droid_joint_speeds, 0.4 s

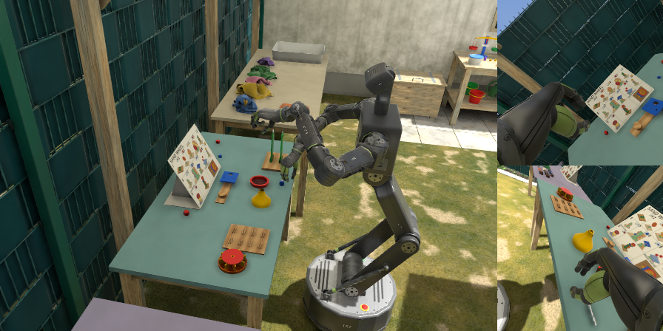R joints 53 47 -83 111 53 -37 19, 410 -62 68, -3 16 -99, 62 78 10, 30, tips 15 24 125, 23 69 125, 6 69 125, -10 40 66, -21 39 60. L joints 98 60 -66 115 63 -67 39, 535 211 476, 46 -6 -88, -84 29 -46, 27, tips 15 -26 124, 24 -68 126, 6 -68 125, -9 -40 66, -21 -39 60. Torso joints 465. Base. Camera 229 1827 1282, 18 -84 -52, -97 -22 2

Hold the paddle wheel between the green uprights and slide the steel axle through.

[0.46, -0.25, -0.24, -0.59, 1.38, -0.26, -1.93, 0.75, 0.000, 0.010, -0.003, 0.000, -0.007, -0.001, 0.000, -0.007, -0.001, 0.000, 0.000, 0.000, 0.000, 0.000, 0.000, 0.00, 0.00, 0.00, 0.01, 0.00, 0.00, 0.00, 0.72, 0.000, 0.000, 0.000, 0.000, 0.000, 0.000, 0.000, 0.000, 0.000, 0.000, 0.000, 0.000, 0.000, 0.000, 0.000, 0.000, 0.000, 0.000, 0.000]
